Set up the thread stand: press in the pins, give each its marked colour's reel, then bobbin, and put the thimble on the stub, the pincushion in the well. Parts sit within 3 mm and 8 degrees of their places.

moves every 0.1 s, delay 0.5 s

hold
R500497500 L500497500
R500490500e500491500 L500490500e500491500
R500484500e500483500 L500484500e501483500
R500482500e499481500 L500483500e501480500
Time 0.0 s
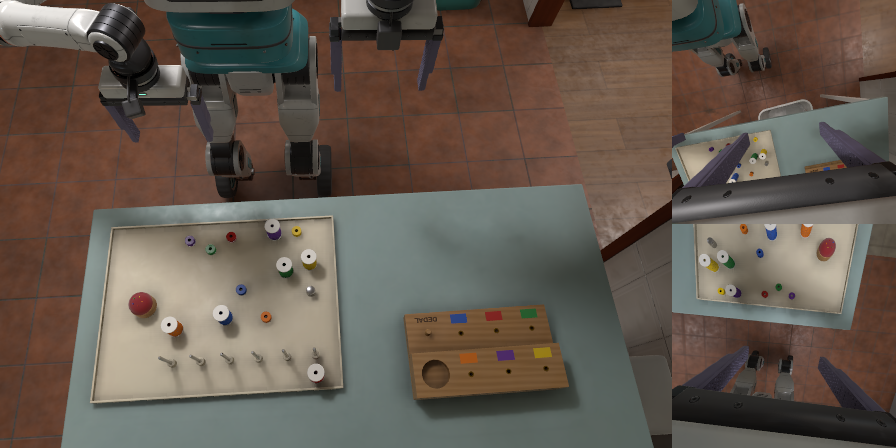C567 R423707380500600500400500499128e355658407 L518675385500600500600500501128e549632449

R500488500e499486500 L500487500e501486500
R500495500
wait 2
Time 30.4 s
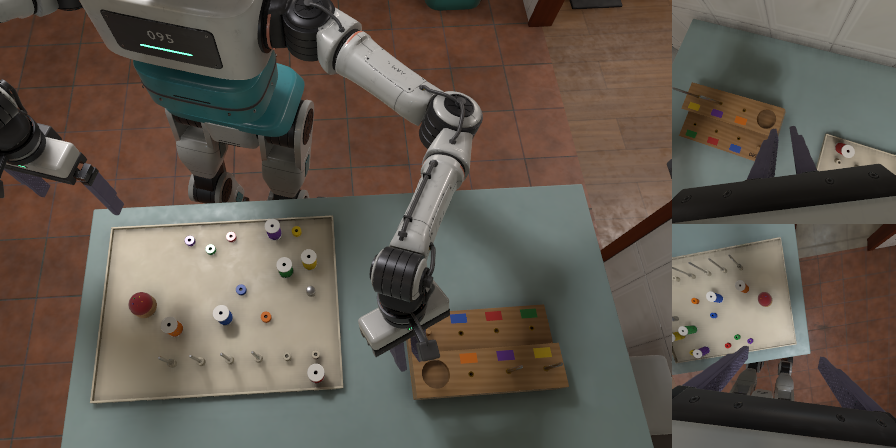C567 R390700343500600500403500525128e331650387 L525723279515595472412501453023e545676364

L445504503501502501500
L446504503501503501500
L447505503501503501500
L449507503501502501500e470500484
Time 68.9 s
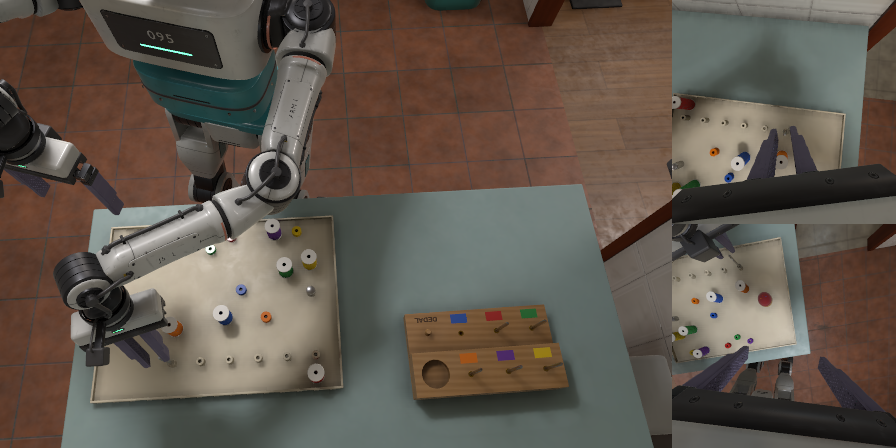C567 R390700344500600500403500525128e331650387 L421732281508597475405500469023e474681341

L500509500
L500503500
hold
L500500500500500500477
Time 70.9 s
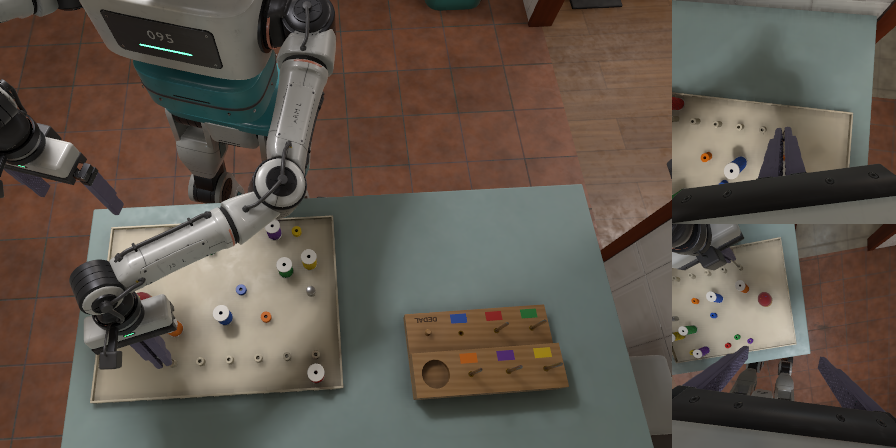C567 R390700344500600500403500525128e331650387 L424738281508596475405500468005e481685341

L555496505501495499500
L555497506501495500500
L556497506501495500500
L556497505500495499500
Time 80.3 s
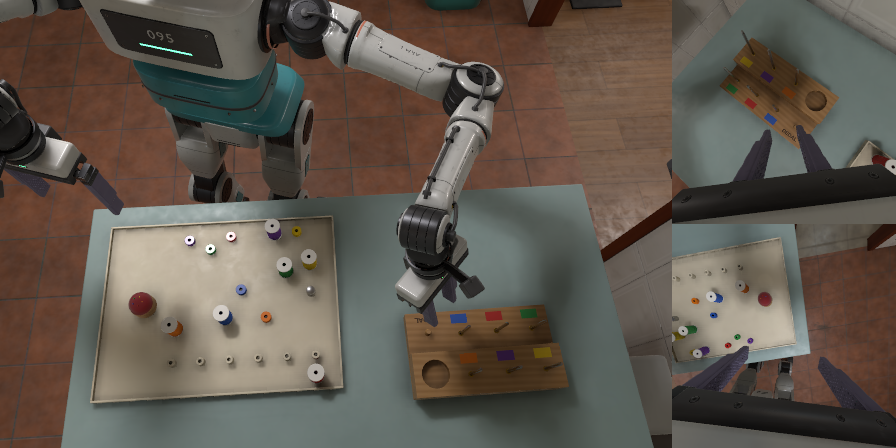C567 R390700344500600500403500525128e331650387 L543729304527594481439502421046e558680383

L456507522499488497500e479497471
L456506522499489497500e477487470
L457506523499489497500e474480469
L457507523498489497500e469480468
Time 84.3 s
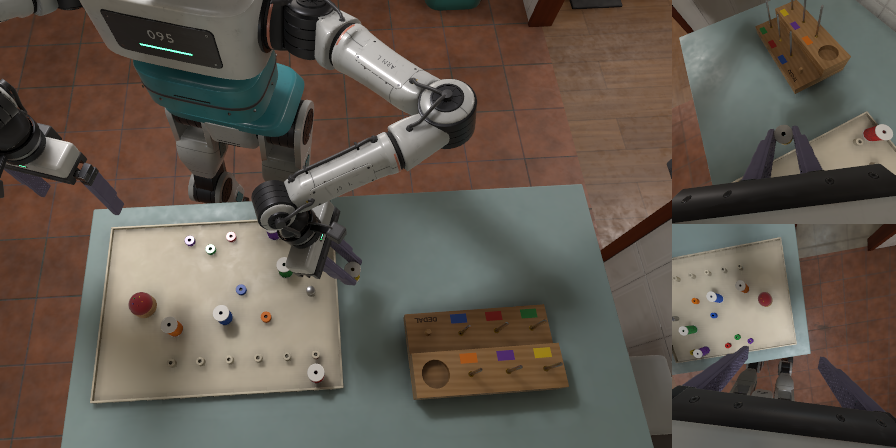C567 R390700343500600500403500525128e331650387 L516734318547587485470500405031e547666368

L545485477500506499500
L545485477500507499500
L546485477499507499500
L545485478499506499500
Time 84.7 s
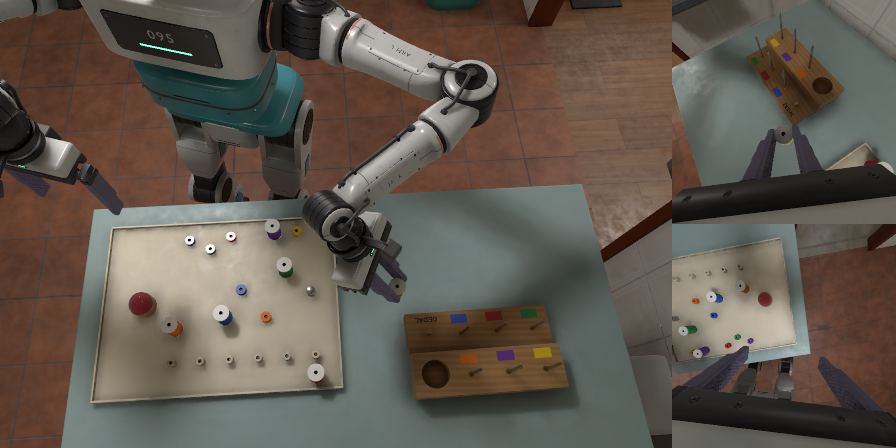C567 R390700343500600500403500525128e331650387 L534729310546587481462500408031e555669378

L545485477499506500500
L545485476499507500500e498494498
L544486476499507499500e496491495
L544487476499507499500
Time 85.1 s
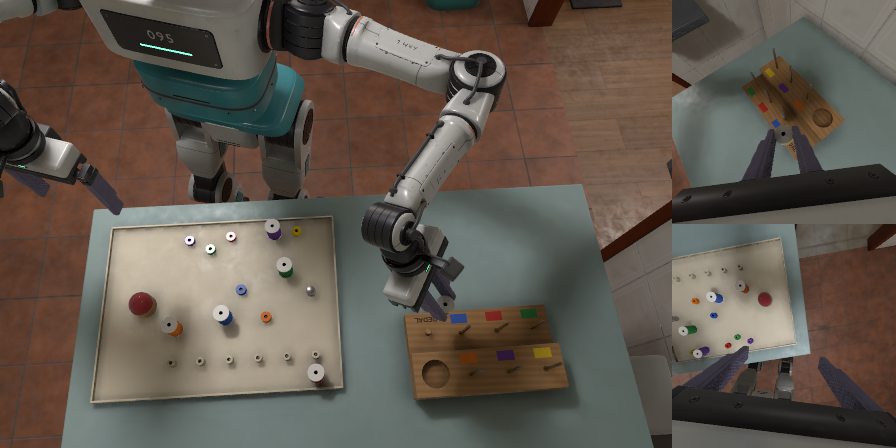C567 R390700343500600500403500525128e331650387 L554722299544587477453501412031e558670382

L545490477500506499500
L543495477500506499500
L537500479499506499500
L524507486
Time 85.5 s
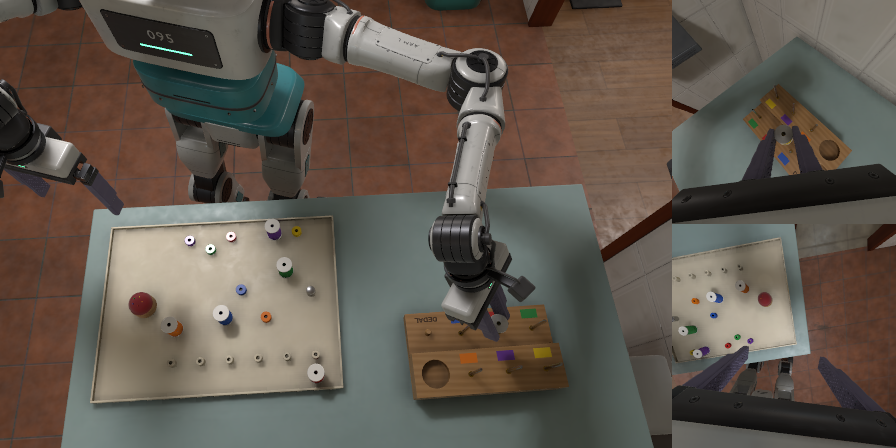C567 R390700343500600500403500525128e331650387 L574716290541587473445500416031e557668381

L511512492499502499500
L503509496
hold
hold
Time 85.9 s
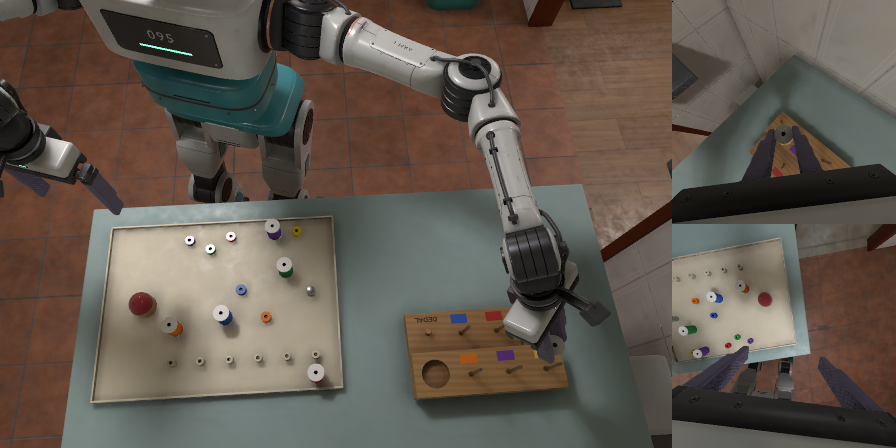C567 R390700343500600500403500525128e331650387 L595713279538587469437500423031e551665372

hold
hold
hold
L499503500
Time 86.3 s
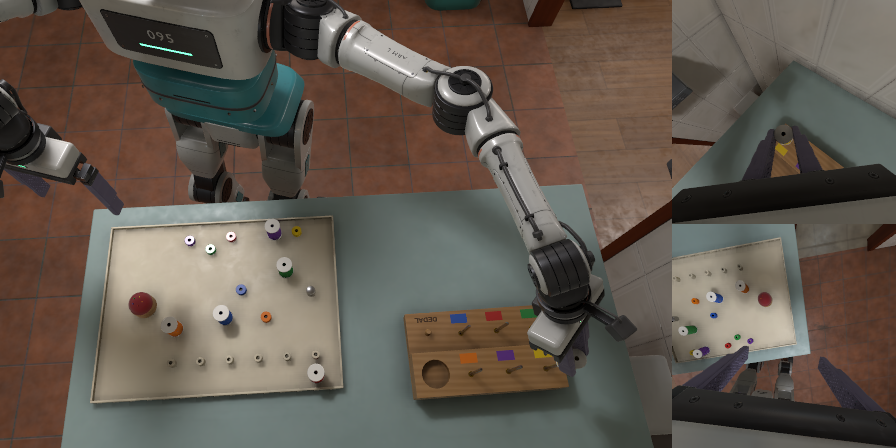C567 R390700343500600500403500525128e331650387 L598716277539586468435500424031e550666370

L499506499
L500507500500500501500
L500507500
L500507500
L500506500
L500504500
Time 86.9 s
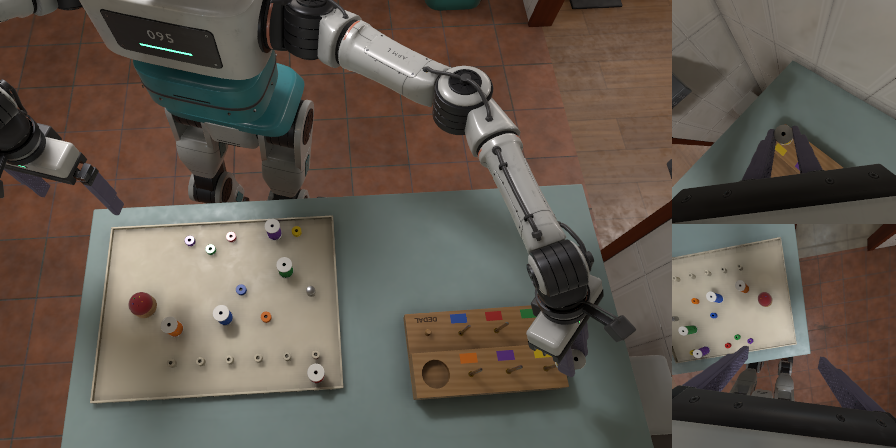C567 R390700344500600500403500525128e331650387 L598717277539586467435500424031e550667370

hold
hold
hold
L500509500
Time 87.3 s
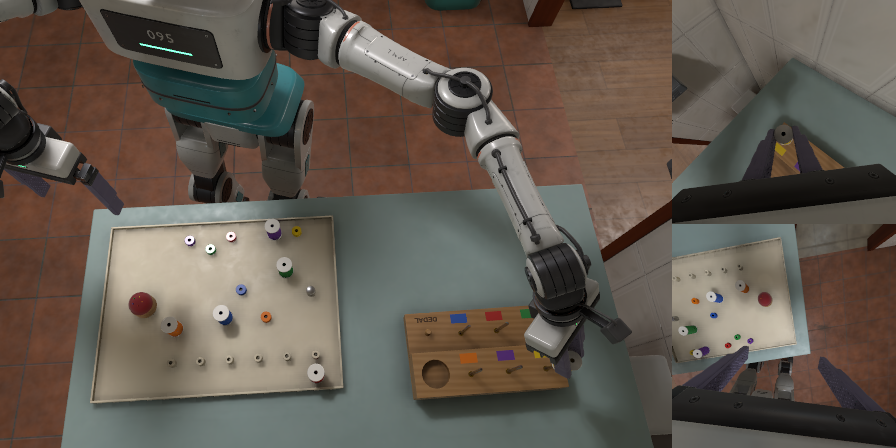C567 R390700344500600500403500525128e331650387 L598720277538587468435499424031e550668370

L500519500
L500526500
L500528500
L499524500500500500500
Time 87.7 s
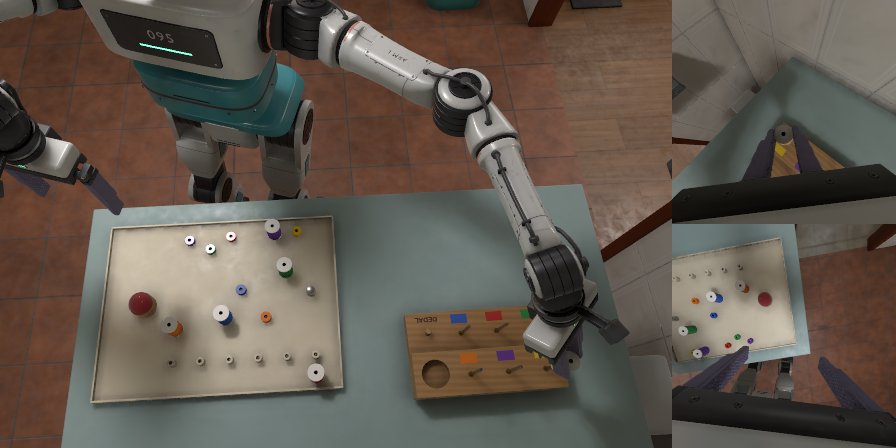C567 R390700344500600500403500525128e331650387 L598721277538587467435499424031e550668371

L499519500
L500511500
L500505500500500500511
hold
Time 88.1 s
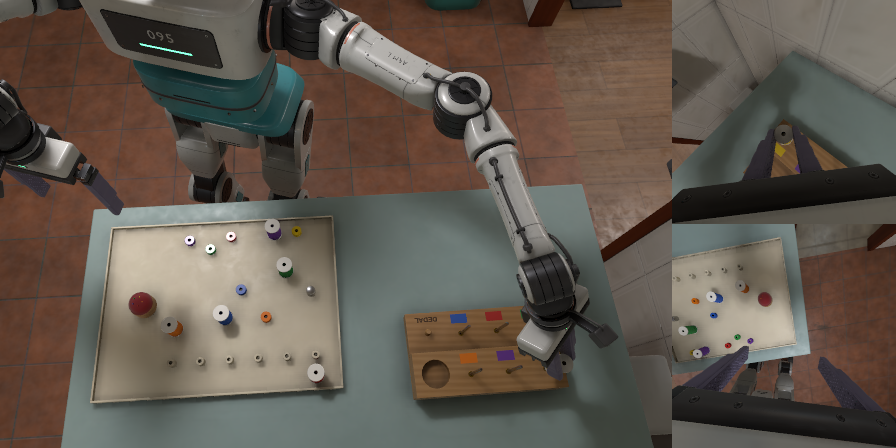C567 R390700343500600500403500525128e331650387 L598731277538587468436500424031e550671371

hold
hold
hold
hold
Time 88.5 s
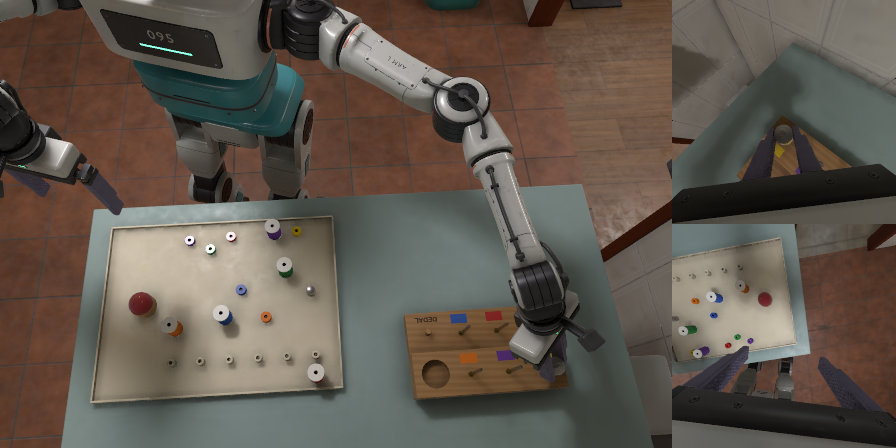C567 R390700344500600500403500525128e331650387 L598737277538587468436500424031e550673371

hold
hold
L500489500
L500478500500500500504e500491502
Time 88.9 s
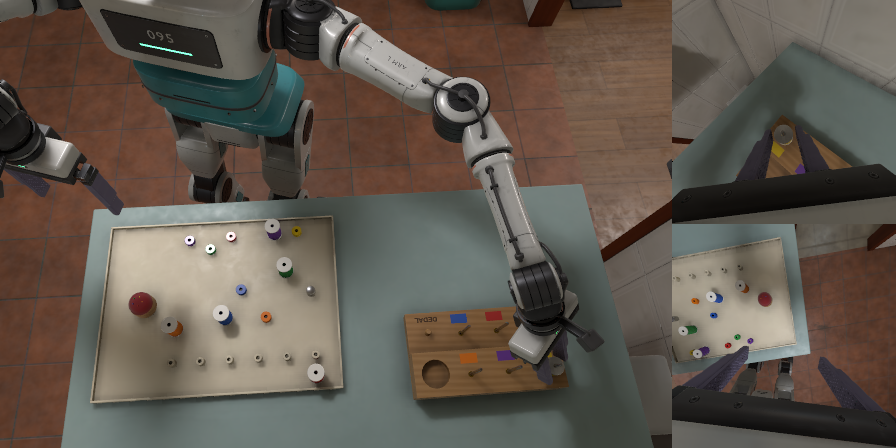C567 R390700344500600500403500525128e331650387 L598737277538587468436500424042e550673371

L499469501e500487502
L497465503
L486471508
L473480515501501501500
L462490521
L456498524502502501500
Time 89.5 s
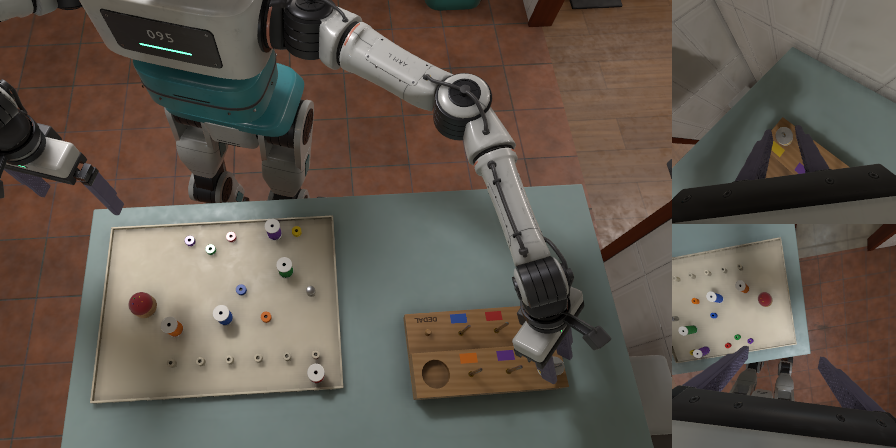C567 R390700344500600500403500525128e331649387 L597726277538587468436500424042e551670371

L453503526502502502500
L452505526502502502500
L453508526502502502500
L453509526
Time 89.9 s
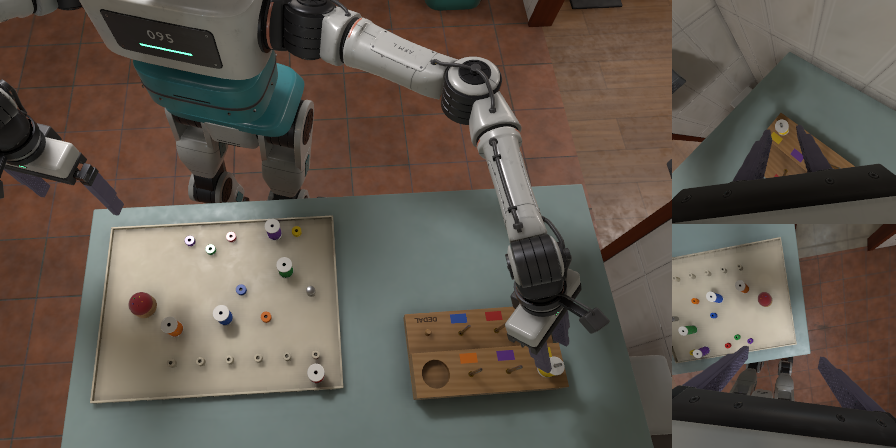C567 R390700344500600500403500525128e331650387 L587719283537587468435500424046e556669379

L453509526502501502500
L452509526503502502500
L452509526503502502500
L452509527502502502500
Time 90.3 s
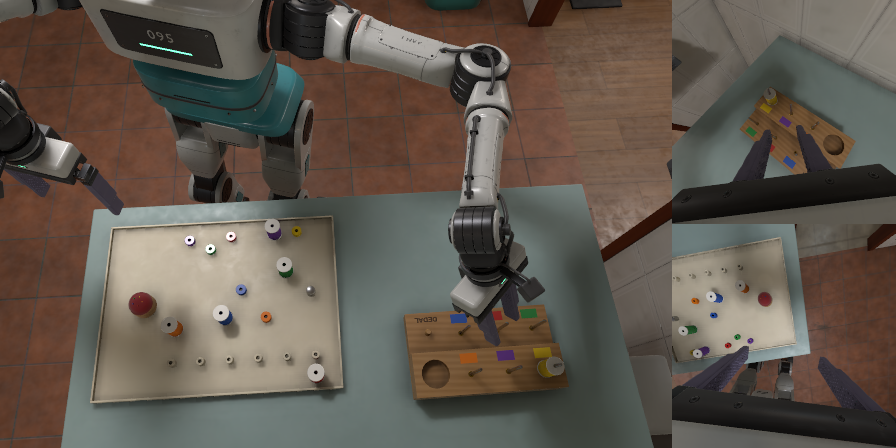C567 R390700344500600500403500525128e331650387 L567720294535588468432500426046e560673388

L453509527502502503500
L453509527
L452509526502501502500
Re500500500 L452509526503502502500e493490485
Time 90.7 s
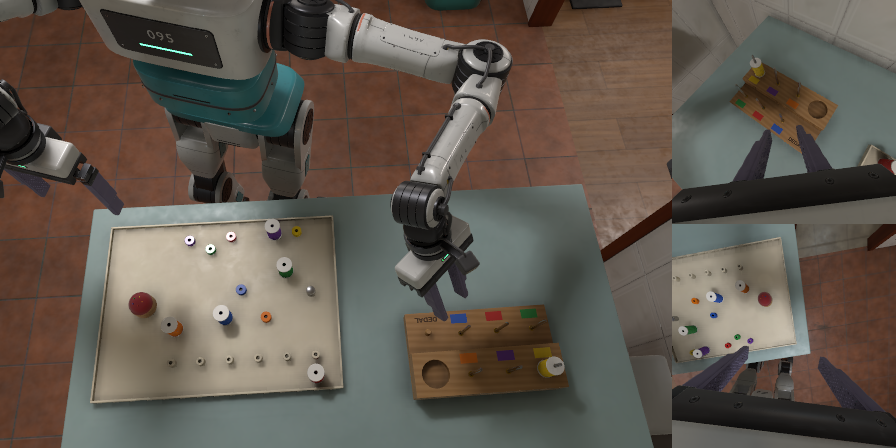C567 R390700344500600500403500525128e331650387 L546723305533589469431501428046e561674391

L452509526503502502500
L453507526502502502500
L453508527502502502500
L453508526502502502500
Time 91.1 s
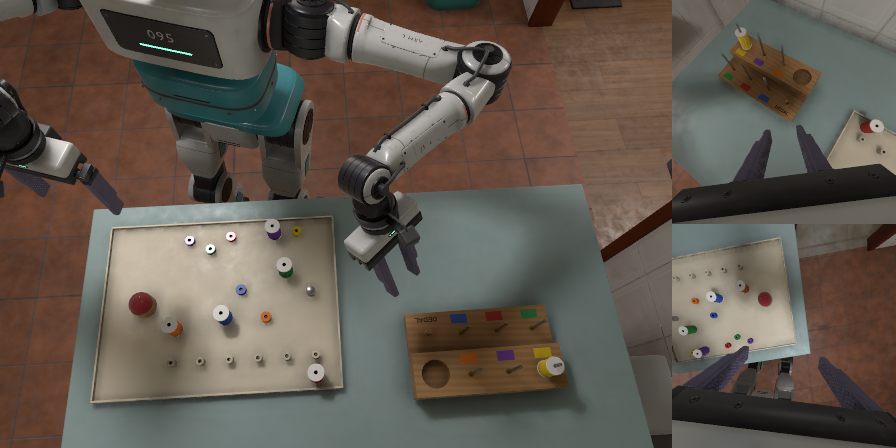C567 R390700344500600500403500525128e331650387 L526727317530590469429500430046e561673388

L453509525502502502500e476484468
L453508525502502502500e471483466
L454508526502502502500e465485465
L454510526502502502500
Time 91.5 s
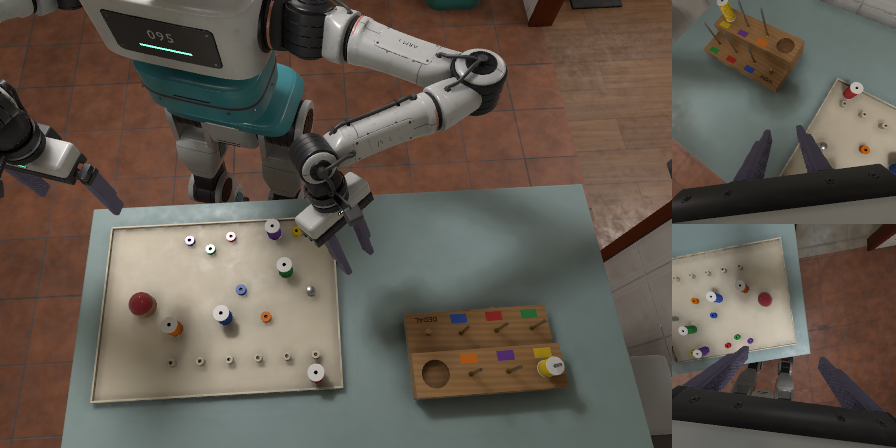C567 R390700344500600500403500525128e331650387 L505730328527592471427500432046e555668379

L456512524502501502500
L460512521502501502500
L473513515
L486512508
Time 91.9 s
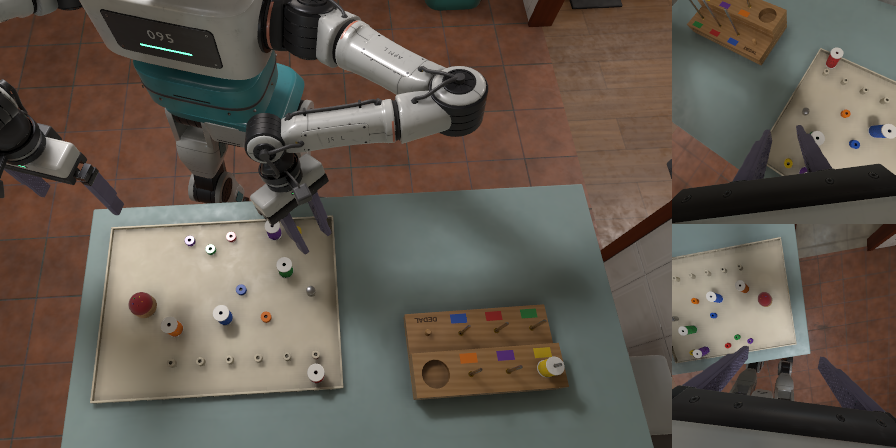C567 R390700344500600500403500525128e331650387 L485733340525593472425500434046e543661364

L495507503
hold
hold
L500510499500501501500
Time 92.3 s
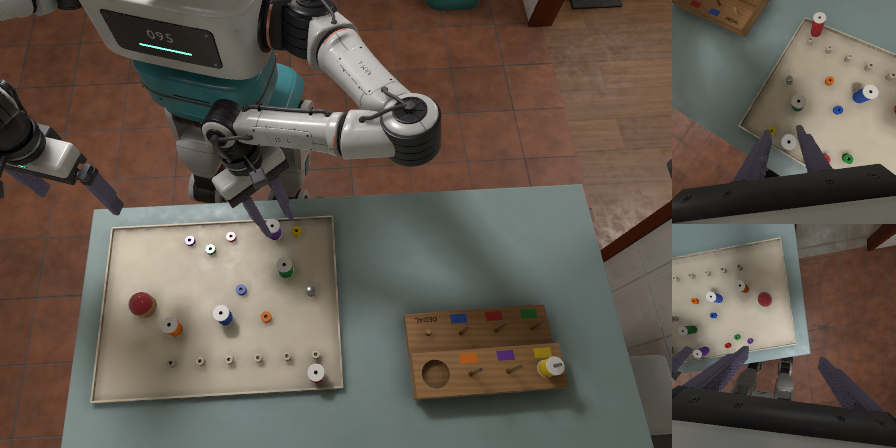C567 R390700343500600500403500525128e331650387 L469739349523594473424500435046e525660351

L500519499
L501522500e497509497
L500519500
L500511500
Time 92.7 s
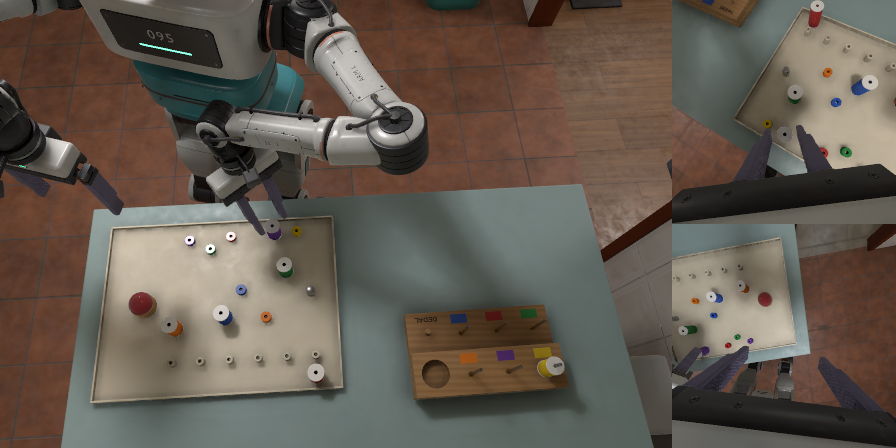C567 R390700344500600500403500525128e331650387 L467741349522594473424500435046e523661350

hold
hold
L500499500500500500481
hold
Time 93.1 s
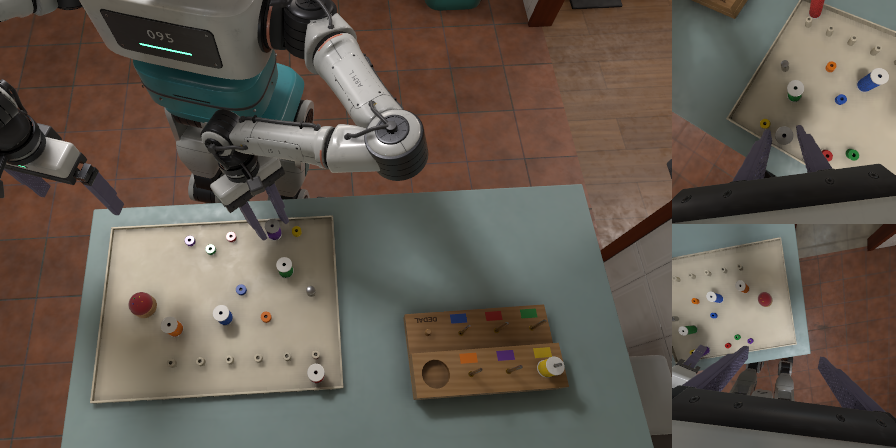C567 R390700343500600500403500525128e331649387 L467749349522594473423500436046e522665349

hold
hold
hold
hold
hold
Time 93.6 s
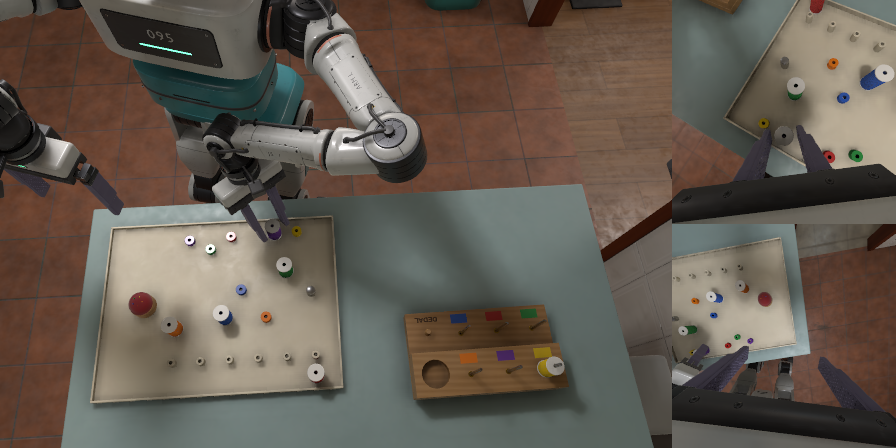C567 R390700344500600500403500525128e331649387 L467750349522594474423500436046e523665348

hold
L503492498
L508484495
L520481487500501500500
L533482479
L540484474500501500500
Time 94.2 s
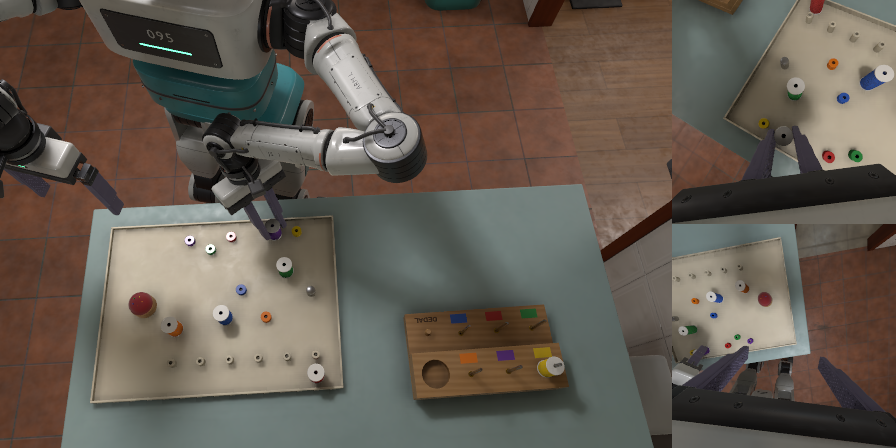C567 R390700344500600500403500525128e331649387 L467750349522594474423500436031e523665348

L542487472
L543488472500501499500
L543488472500502499500
L543488472
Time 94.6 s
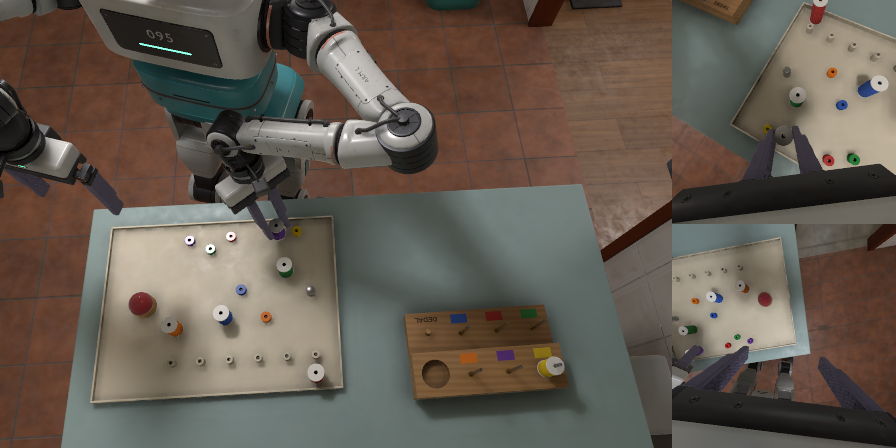C567 R390700344500600500403500525128e331649387 L474743345521594473423500437031e535663357

L543488472499501499500
L543488472499501499500
L542488473499502499500
L542488473
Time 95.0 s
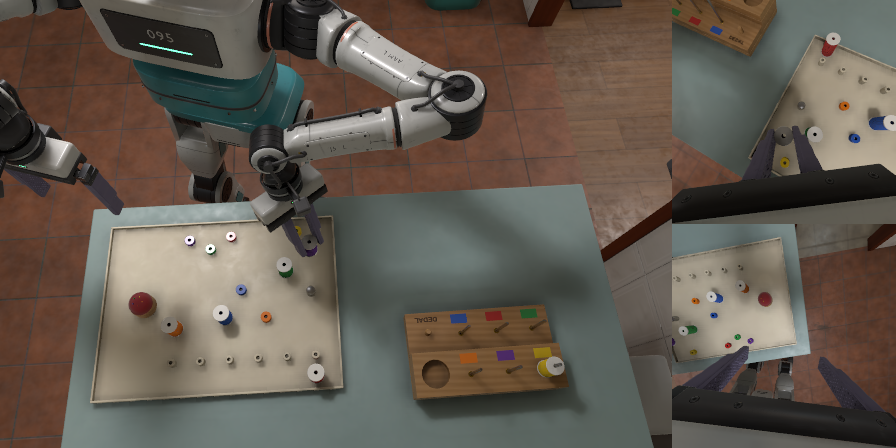C567 R390700344500600500403500525128e331650387 L492737333520594474422500438031e552667373

L542488472500501499500
L542488472500501499500
L542488472499502500500
L543488472
